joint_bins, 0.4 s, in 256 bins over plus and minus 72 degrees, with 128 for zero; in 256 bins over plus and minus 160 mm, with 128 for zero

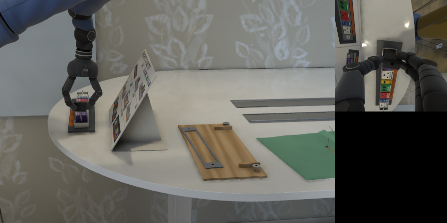R joints 118 14 -114 129 -57 15 37, 496 46 1150, -9 2 -100, -97 24 9, 36, tips 0 -30 176, 15 25 177, -15 31 179. Torso joints 854. Base. Camera 26 -1664 1728, 41 85 -32, 90 -43 2

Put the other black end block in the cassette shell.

127 131 127 131 131 121 117 35 128 127 128 128 128 128 128 129 128 128 128 128 128
